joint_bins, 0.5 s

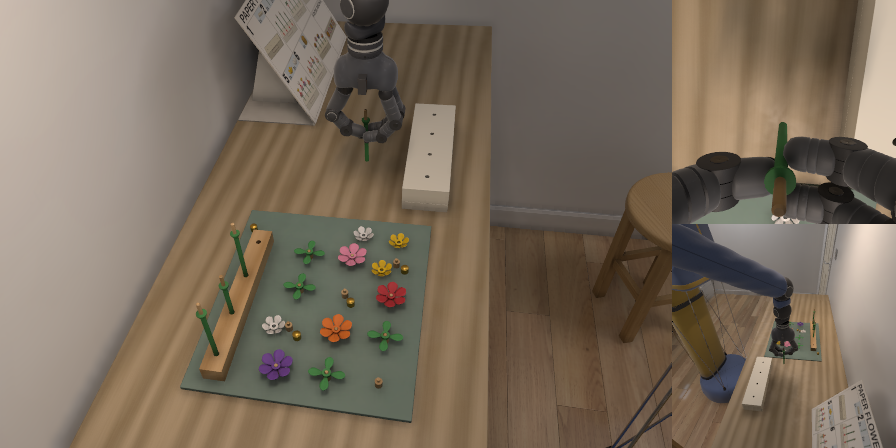R joints 97 38 -125 99 -58 0 -43, 757 -263 142, 1 1 -100, -97 -22 -1, 0, tips 0 -13 159, 15 9 161, -15 5 159. Torso joints 910. Base. Camera 427 575 817, 31 -63 -71, -92 -38 -6

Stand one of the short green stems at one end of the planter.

127 170 133 143 119 116 100 1 128 128 128 128 128 128 128 128 128 128 128 128 128
